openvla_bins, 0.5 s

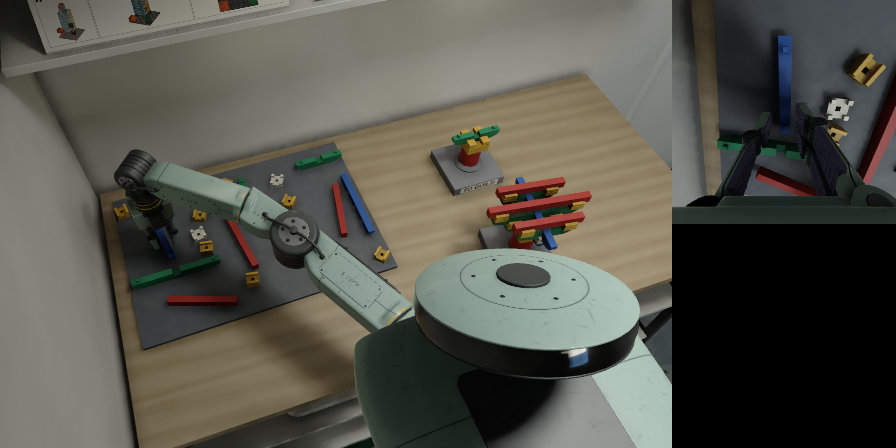R -412 35 1421, -1 58 81, 86 -41 30, 30. Base. Camera 1250, 1 -58 -81

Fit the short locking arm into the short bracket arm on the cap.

130 141 144 128 127 126 64 128 128 128
